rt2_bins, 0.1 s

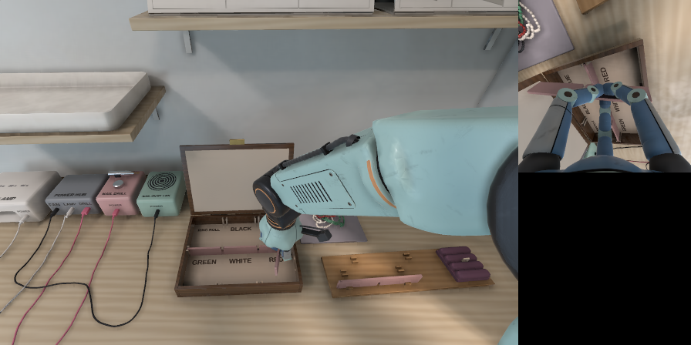R 409 97 879, 19 -9 -98, -56 81 -18, 1, tips 0 -8 145, 6 0 145, -9 6 147. Base. Head -8 40. Camera 68 198 1407, 76 -11 -64, -14 -99 0

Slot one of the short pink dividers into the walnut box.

0 130 136 127 128 128 141 233 128 128 128 128 128 128 128 128 128 128 128 128 128 128
